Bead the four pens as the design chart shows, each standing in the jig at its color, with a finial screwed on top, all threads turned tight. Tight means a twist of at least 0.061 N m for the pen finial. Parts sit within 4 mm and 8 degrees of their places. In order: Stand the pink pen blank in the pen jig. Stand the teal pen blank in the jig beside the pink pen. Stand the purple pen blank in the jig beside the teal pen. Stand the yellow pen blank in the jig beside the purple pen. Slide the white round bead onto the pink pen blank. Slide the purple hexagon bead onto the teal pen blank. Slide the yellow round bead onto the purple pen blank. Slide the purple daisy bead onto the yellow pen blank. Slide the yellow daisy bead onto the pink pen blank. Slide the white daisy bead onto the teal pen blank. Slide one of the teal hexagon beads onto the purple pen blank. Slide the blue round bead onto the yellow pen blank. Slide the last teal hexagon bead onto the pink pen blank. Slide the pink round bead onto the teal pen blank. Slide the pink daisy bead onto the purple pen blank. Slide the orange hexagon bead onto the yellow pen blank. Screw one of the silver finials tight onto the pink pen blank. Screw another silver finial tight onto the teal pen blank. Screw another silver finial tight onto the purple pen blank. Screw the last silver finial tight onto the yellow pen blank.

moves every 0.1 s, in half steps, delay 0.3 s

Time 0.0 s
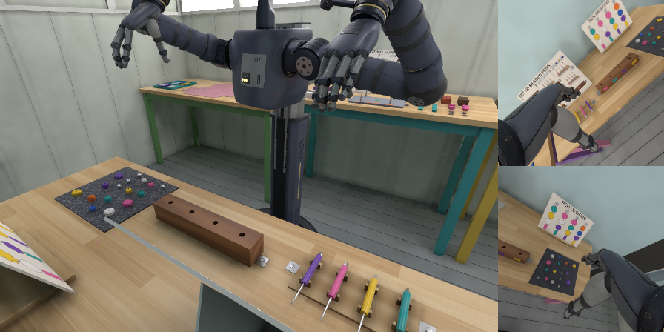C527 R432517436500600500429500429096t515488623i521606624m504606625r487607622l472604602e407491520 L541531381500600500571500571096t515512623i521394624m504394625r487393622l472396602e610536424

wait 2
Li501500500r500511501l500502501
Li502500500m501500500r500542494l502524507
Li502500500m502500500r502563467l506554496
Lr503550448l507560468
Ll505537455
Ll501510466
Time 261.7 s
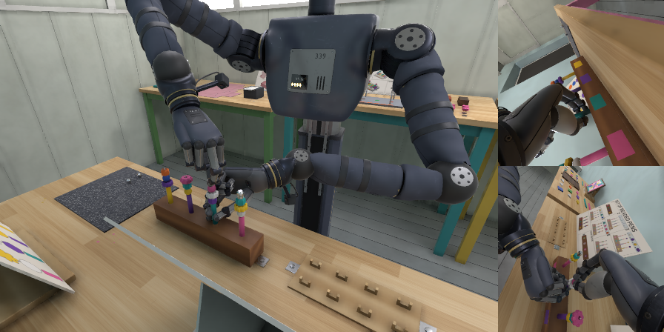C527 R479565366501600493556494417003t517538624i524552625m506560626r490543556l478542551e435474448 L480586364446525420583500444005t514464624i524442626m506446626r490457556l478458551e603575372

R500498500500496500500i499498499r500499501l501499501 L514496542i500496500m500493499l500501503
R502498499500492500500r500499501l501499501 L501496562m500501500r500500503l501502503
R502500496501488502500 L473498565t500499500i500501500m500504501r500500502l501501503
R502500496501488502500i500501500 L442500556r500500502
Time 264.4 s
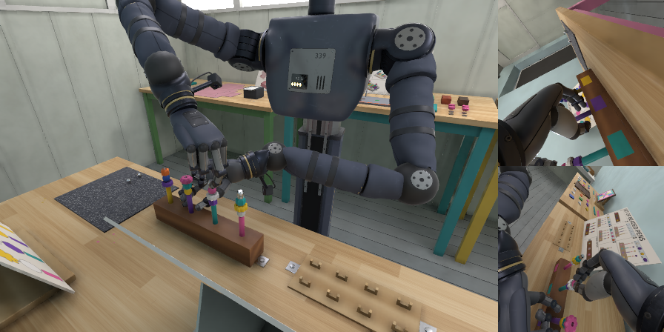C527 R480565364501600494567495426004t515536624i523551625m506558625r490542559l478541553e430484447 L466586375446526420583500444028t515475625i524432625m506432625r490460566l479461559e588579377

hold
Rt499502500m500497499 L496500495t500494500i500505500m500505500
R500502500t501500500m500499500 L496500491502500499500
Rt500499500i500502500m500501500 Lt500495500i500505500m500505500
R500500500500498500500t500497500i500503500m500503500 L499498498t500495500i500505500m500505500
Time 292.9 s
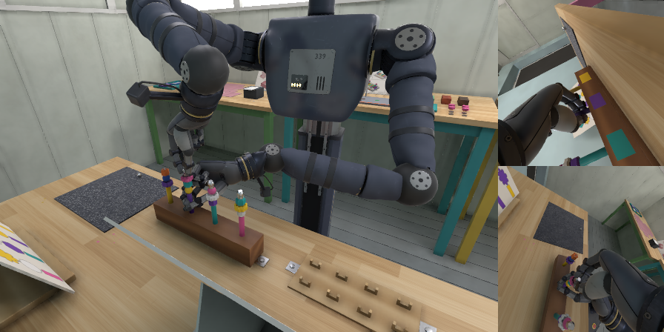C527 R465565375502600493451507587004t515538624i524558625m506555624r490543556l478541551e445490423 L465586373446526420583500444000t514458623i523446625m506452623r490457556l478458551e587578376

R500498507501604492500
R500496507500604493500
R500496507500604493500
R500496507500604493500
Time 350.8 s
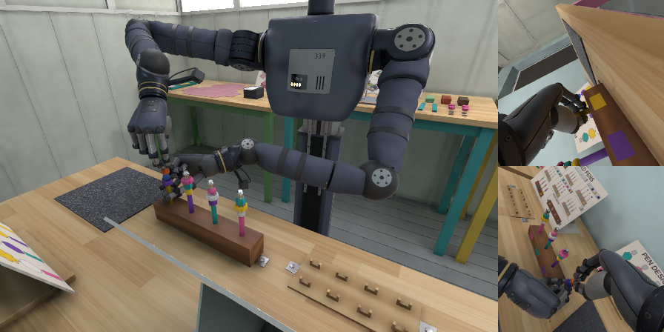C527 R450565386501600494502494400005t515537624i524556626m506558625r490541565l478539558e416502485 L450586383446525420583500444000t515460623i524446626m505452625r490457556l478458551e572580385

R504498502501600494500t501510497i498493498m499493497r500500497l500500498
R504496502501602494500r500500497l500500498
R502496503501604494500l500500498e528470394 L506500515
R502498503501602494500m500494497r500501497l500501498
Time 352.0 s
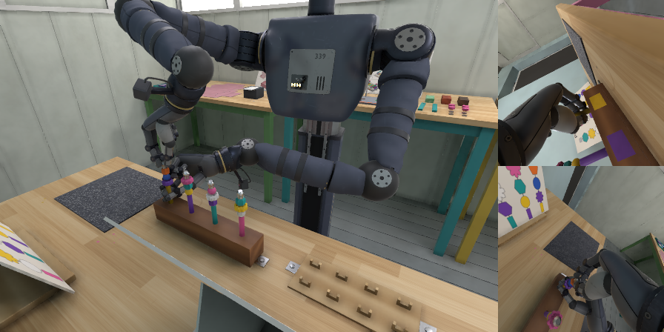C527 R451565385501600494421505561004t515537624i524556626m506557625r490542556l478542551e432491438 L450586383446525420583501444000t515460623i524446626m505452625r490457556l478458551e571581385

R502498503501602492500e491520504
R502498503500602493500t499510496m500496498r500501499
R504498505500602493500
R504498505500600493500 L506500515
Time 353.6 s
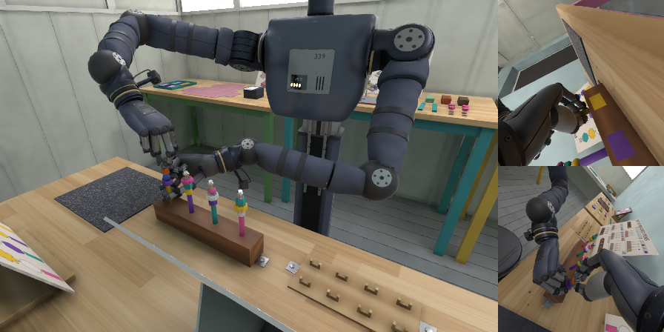C527 R450565386500600494580496441005t514537624i524556625m506557625r490543556l478542551e417497474 L450586383446526420583500444000t515460623i524446626m505452625r490457556l478458551e572581385

R504496502500520497500m499494497
Rt502508498i499496499m499495498
hold
Rm500496498
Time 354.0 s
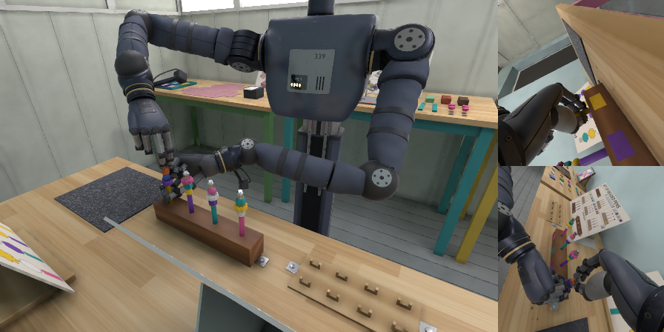C527 R450565386501600493546493412004t514537624i524555625m507557625r490543556l478542551e417497483 L450586383446526420583500444000t515460623i524446626m505452625r490457556l478458551e572581385

R502496503498496501500t501504499i499498499m500498499
R502496503500490503500t499500500i500500499m500501500
R501496502500476503500t500498500i500501500m500502500
R503496500500458503500t500497500i500502500m500503500
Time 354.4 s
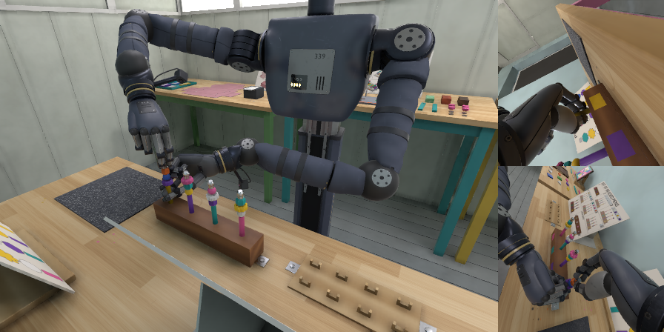C527 R450565386502600493546493411005t514537624i524556625m506557625r490543556l478542551e417497483 L450586383446526420583500444000t515460623i524446626m505452625r490457556l478458551e572580385

R501498502501436504500t500496500i500504500m500504500e493534468
R501498502499416506500t500495500i500507500m500505500r500499502l500499502
R503500500499406506500i500506500r500499503
R504498499498400507500t501497500r500498507l501498505
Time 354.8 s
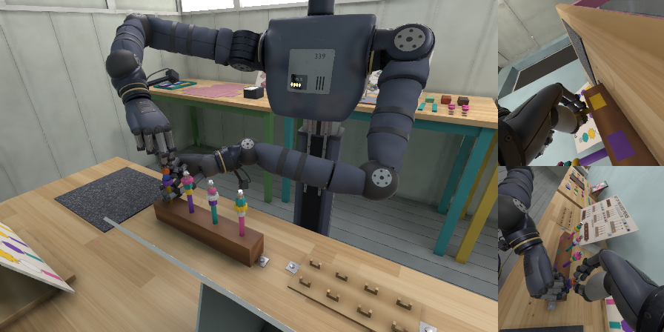C527 R450565386501600493567495426010t514534624i524558625m506560625r490543556l478542551e416499481 L450586383446526420583500444000t515460623i524446626m505452625r490457556l478458551e572580385

R506498501499398508500l500499503
R504498502499398508500r500500503
R504498502500398507500m501501500r500500502l501499503
R504498502502398509500r500500502e536484414
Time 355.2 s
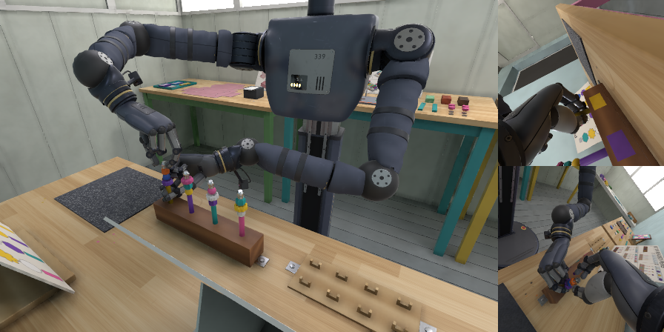C527 R450565385501600493599498489020t514530624i524565625m506564625r490541561l478540555e417504467 L450586383446526420583500444000t515460623i524446626m505452625r490457556l478458551e572581385

R504498502500398510500r500500502l501499503
R503498500497398510500r500500502
R502500503500398510500e533484448
R502498503500398510500e533468458
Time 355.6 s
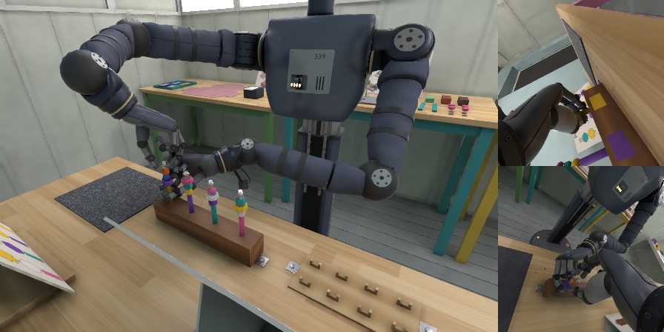C527 R450565385502600493578503562021t515529624i524565625m507565625r490540564l479539558e423504448 L450586383446526420583500444000t515460623i524446626m505452625r490457556l478458551e572581385

R504496502498398511500e535450467
R502496503497398510500
R504498505499398508500e515468494
R504498505499400508500 Lt502468484
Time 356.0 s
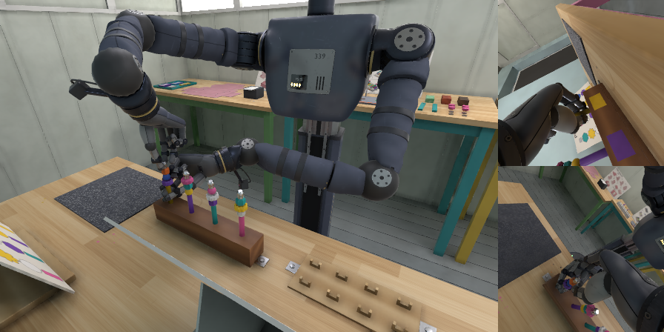C527 R451565385502600493511506599021t515529624i524565625m507565625r490540566l479539559e430500436 L450586383446526420583500444000t515460623i524446626m505452625r490457556l478458551e572580385

R502496503499400508500
R502498503499400508500
R504498505499400508500
R502496506498398507500
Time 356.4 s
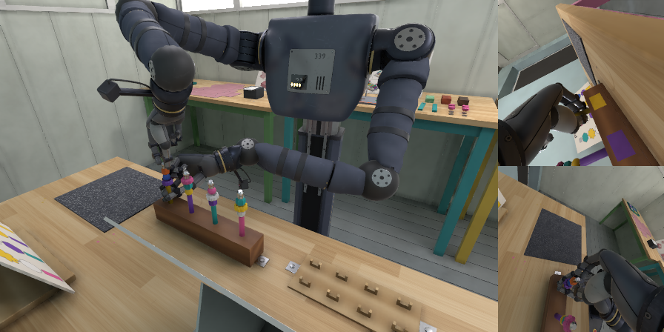C527 R451565385502600493445506584021t515529624i524565625m507565625r490540566l479539559e433492435 L450586383446526420583500444000t514460623i524446626m505452625r490457556l478458551e572580385

R502496506498398507500
R502498506499400508500
R502498503499400508500
R501498504499400506500
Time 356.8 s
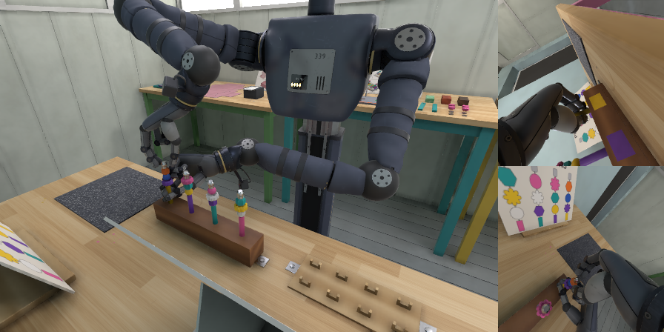C527 R451565385501600493402503520021t515529624i524565625m507565625r490540566l479539559e429489443 L450586383446526420583500444000t514460623i524446626m505452625r490457556l478458551e572580385

R501498504499400506500
R501498504498400507500
R501496504498404507500
R500498503498414504500
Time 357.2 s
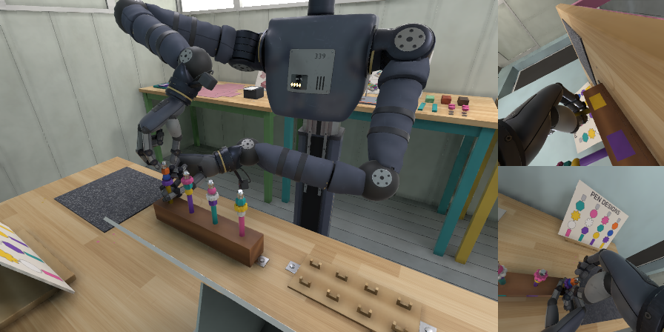C527 R451565386501600494422497438021t515529624i524565625m507565625r490540566l479539559e421491460 L450586383446526420583500444000t514460624i524446626m505452625r490457556l478458551e572580385

R498498501498422504500
R498498501498430504500e496522538
R498496501500438503500e496532521
R500496500498462501500
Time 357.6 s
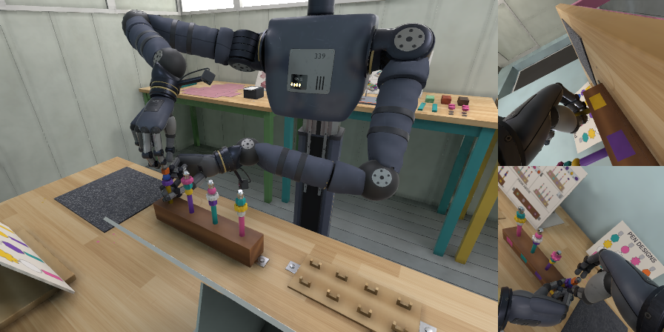C527 R451565386500600494481494402021t515529624i524565625m507565625r490540566l479539559e417497480 L450586383446526420583500444000t514460624i524446626m505452625r490457556l478458551e572580385

R501498502
hold
R502498503
Rt500503500i500497500m500497500
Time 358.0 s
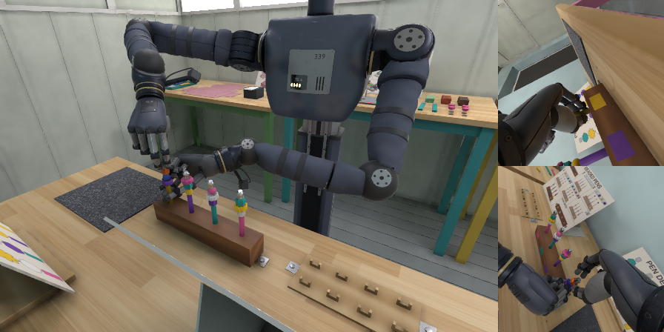C527 R450565386501600493518493402021t515529624i524565625m507565625r490540566l479539559e416502486 L450586383446526420583500444000t514460624i524446626m505452625r490457556l478458551e572581385

R502498503500502500500t500505500i500495500m500495500
R502500503500506500500i500495500
Rt500504500i499495500m500495500
R504498502500502500500t500504500i499495500m500495500
Rt500504500i500494500m500495500
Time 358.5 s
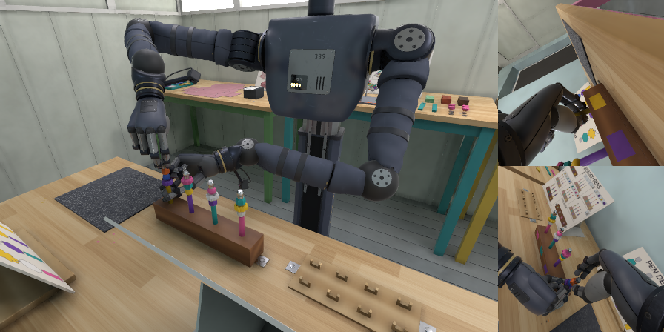C527 R450565386501600493517493402014t515532624i524561625m507561625r490540566l479539559e416502486 L450586383446526420583500444000t514460624i524446626m505452625r490457556l478458551e572581385

R502498503t500504500i500500499m499500500
Rt501505498i499497498m499497498
R502498503500502500500t501510496i498495498m499494497r500500497l500501498
R502498503499522498500t501512496i499492498m500493497l501500497
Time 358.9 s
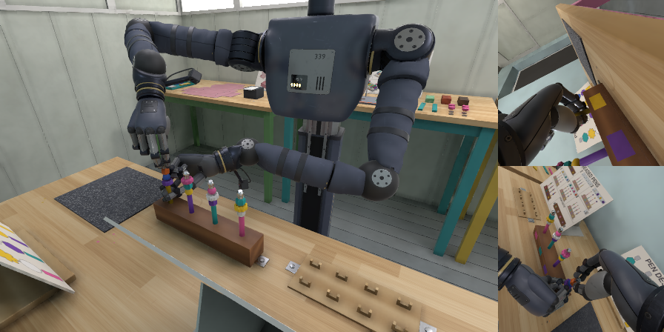C527 R450565386501600493515493401007t515535625i524557626m507558626r490540566l479539559e416502486 L450586383446526420583500444000t514460624i524446626m505452625r490457556l478458551e572581385

R502498503500546497500t501509497i499494498m500495498r500500497l501500497
R505498504502566496500r500500497l501500498e497514475
R505498504502582496500t501510497i498494498m500495498l500500498e495522456
R504498502501592494500t501509497r500500497l500500498
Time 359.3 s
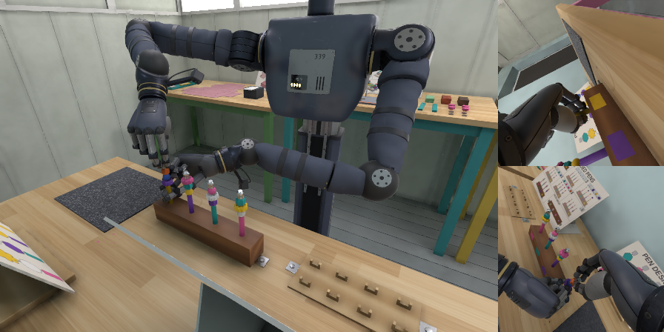C527 R450565386501600493508493401005t515537624i524557625m506556625r490540564l479539557e416502486 L450586383446526420583500444000t514460624i524446626m505452625r490457556l478458551e572581385

R504498502501598494500t501511496i498493497l500500498
R504498502501602494500t501512495i498492497m500494497r500501497l500501498
R504498502501602494500t501513495l500501498e527474393
R504498502501602494500r500501498
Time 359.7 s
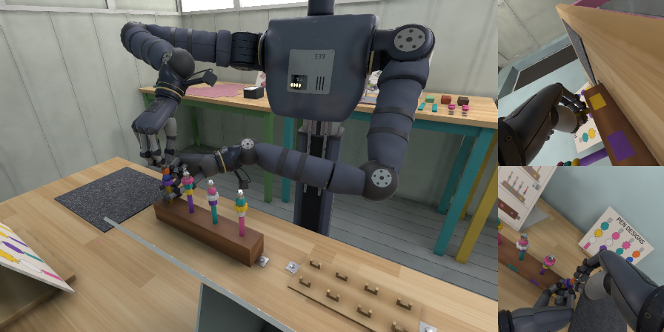C527 R450565386502600494443496418005t515537624i524557626m506557625r490540560l479539554e415505476 L450586383446526420583500444000t514460624i524446626m505452625r490457556l478458551e572581385

R505498504502602493500r500501498l500501499e540476406
R505498504502602493500e548452417
R504498502504602495500e554442428
R504496502502602493500r499501499l500501499e545462444
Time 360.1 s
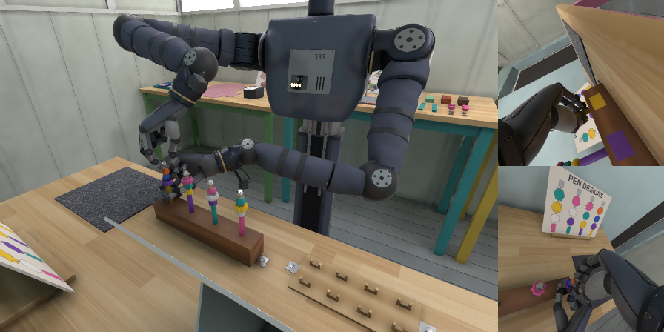C527 R451565385502600493402500482004t515537624i524557625m507556625r490541557l479540552e421501454 L450586383446526420583500444000t514460624i524446626m505452625r490457556l478458551e571581385

R502496503501602494500e536476458
R502498503501602494500e525490469
R502496503500602493500
R502496503501600492500
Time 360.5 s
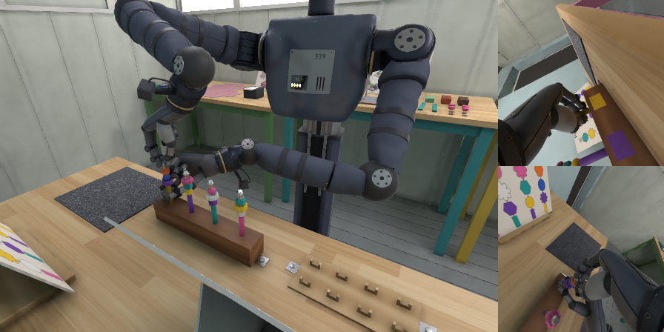C527 R451565385501600493418505557004t515537624i524557625m507556625r490542556l478542551e431491439 L450586383446526420583501444000t514460624i524446626m505452625r490457556l478458551e571581385

R502498503501600492500
R502498503500602493500e485516514
R504496505500602493500
R504496505500600493500
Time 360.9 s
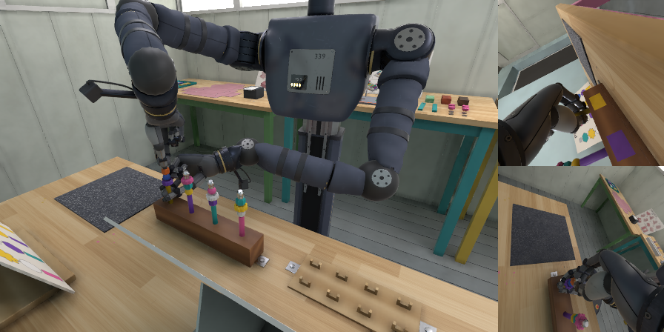C527 R450565385501600494483506598004t515537624i524557625m507556625r490542556l478542551e434493434 L450586383446526420583500444000t514460624i524446626m505452625r490457556l478458551e572581385

R501498504500600493500
R501498504500600493500
R504496505500602493500
R504496505500602493500
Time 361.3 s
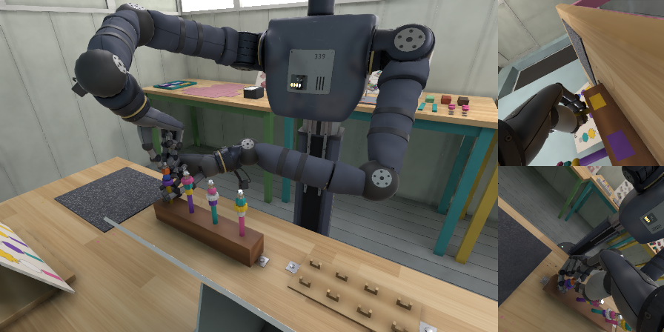C527 R450565385501600494550505587004t514537624i523556625m507556625r490542556l478542551e429496439 L450586383446526420583500444000t514460624i524446626m505452625r490457556l478458551e572581385

R502496503500600493500
R502496503500602493500t504511496i499495498r500501500
R504498505501602494500t504509498i499496499m499494498
R504496505501600494500e487500587
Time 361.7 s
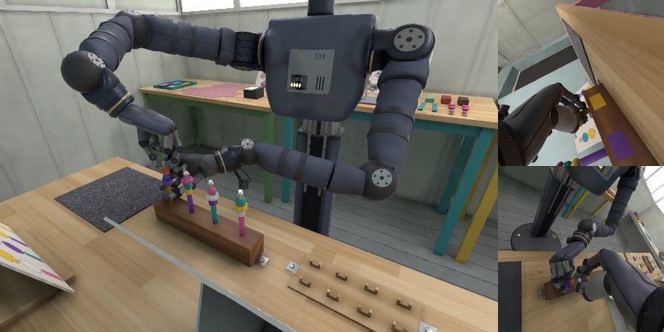C527 R450565385501600494599500517004t513537623i523555625m507557625r490542556l478542551e421499454 L450586383446526420583500444000t514460624i524446626m505452625r490457556l478458551e572581385

R502496503498596494500t505510497
R502498503498586494500t506513496i499495498m499492497e500488560
R502498503499574496500t506509497i499496498m500494497e499498543
R504496502499554496500
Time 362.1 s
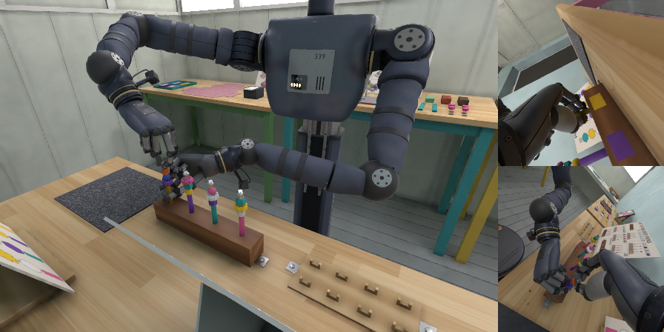C527 R450565386501600494582496443004t512537624i523555625m506558626r490543556l478542551e417499473 L450586383446526420583500444000t514460624i524446626m505452625r490457556l478458551e572581385

R503496500499526498500i499497499m500493497
R501496502
R501496502500500500500t505510497m499492496
Rt503511497m499491496
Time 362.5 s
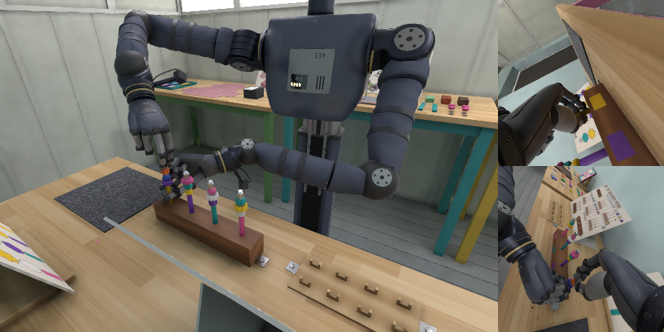C527 R450565386501600493549494413004t513537624i524554625m507559626r490543556l478542551e417497483 L450586383446526420583500444000t514460624i524447626m505452625r490457556l478458551e572580385

Rt503513495i499496498m499490495
R501496502500498500500t502507498i499498499m500495498
R501496502498492501500t500501500i500499500m501500500
R501496502500480503500t500498500i500501500m500502500
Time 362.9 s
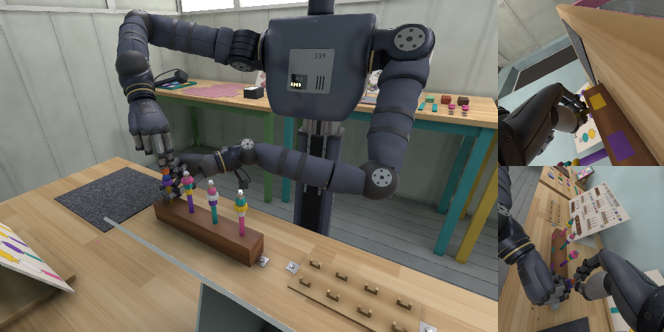C527 R450565386501600493546493412004t515538624i524554625m506558626r490543556l478542551e417497483 L450586383446526420583500444000t514460624i524447626m505452625r490457556l478458551e572580385

R500496503501464504500t500497500i500503500m500503500
R501498502501444504500t500496500i500504500m500503500e494532475
R503498500499422506500t500494500i500507500m500505500r500499502l500499501
R503498500499408506500i500508500r500497503l500498504
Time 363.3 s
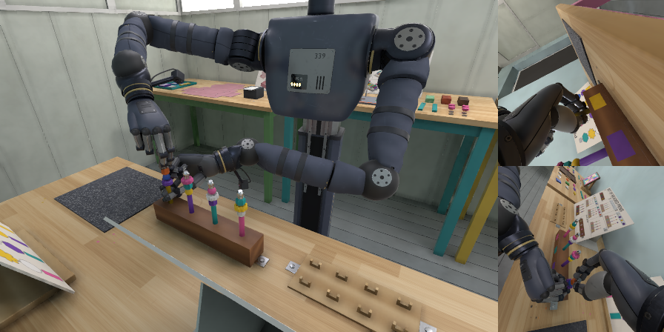C527 R450565386501600493556494417007t515536624i524556625m506560626r490543556l478542551e416498483 L450586383446526420583500444000t514460624i524447626m505452625r490457556l478458551e572580385

R504498499499404506500r501497505l501497504
R506498501499404506500t500498500i500502500r500499506l501499505
R504498502499406506500
R504498502502412506500r500500502l501500503
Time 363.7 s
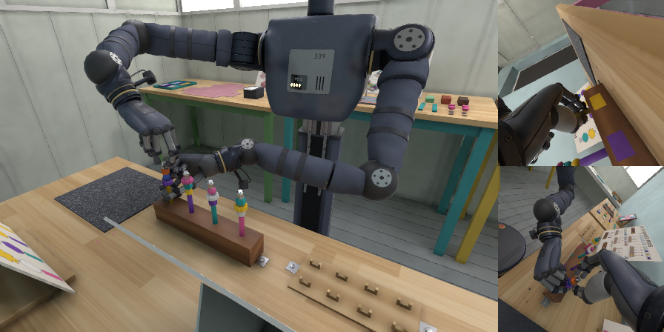C527 R450565385500600493593497464020t515530624i524564625m506565626r490541558l478540553e416504473 L450586383446526420583500444000t514460624i524447626m505452625r490457556l478458551e572581385

R506498501502428506500m500499499r500500502l500500502
R506496501501450504500r500500502l500500502
R504498505501476502500r500500502
hold
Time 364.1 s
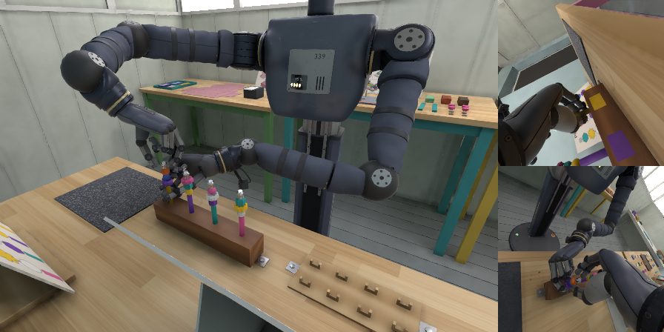C527 R450565385501600493597501524021t515529624i524565625m506565626r490540563l479539557e419505456 L450586383446526420583500444000t514460624i524447626m505452625r490457556l478458551e572581385

hold
hold
R504496502498504501500t500504500i500496500m500496500
R506496501500508503500
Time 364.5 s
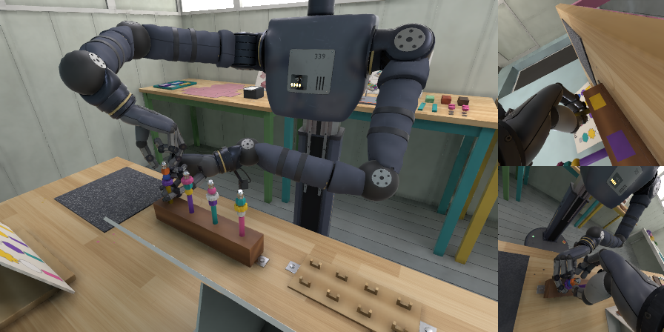C527 R450565385502600494589502546021t515529624i524565625m506564625r490540566l478539559e422505450 L450586383446526420583500444000t514460624i524447626m505452625r490457556l478458551e572581385

Ri500496500m500496500
R504498502498502501500t500503500i500496500m500496500
Rt500503500i500496500m500496500
Rt500503500i500496500m500496500
Rt500499500i500495500m500496500
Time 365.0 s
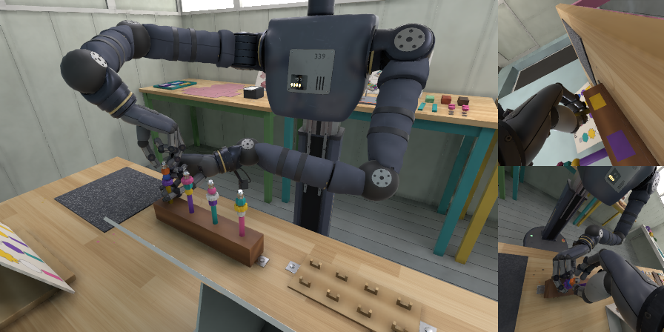C527 R450565385500600494590503543014t515532624i524561625m506561625r490540566l478539559e421505450 L450586383446526420583500444000t514460624i524447626m505452625r490457556l478458551e572581385

R502498503500504500500i499500500m500496500
R502498503500522497500m500495500
R501498504500546497500t500502499i499497499m500500499
R501498504500570497500t500508498i499494498m500498498r500500499l501500499
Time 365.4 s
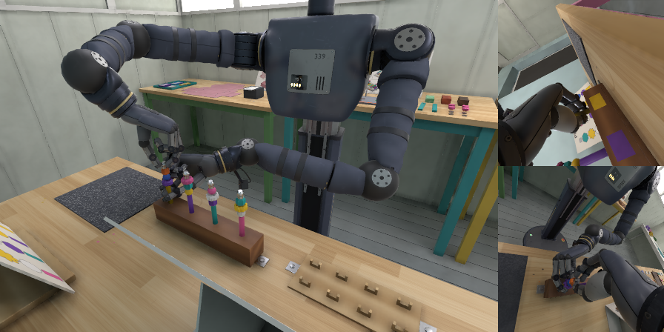C527 R450565385500600493590503543008t515534624i524557626m506556625r490540566l478539559e421505451 L450586383446526420583500444000t514460624i524447626m505452625r490457556l478458551e572581385

R501498504499588496500t501513496i499492498m500496497r500500497l501500497
R502498506500594493500t502515495i499491497m499493496e483492585
R502496506500596493500t503514496m499493497r500500497l501500497
R502496506501594494500t505513496r500500497
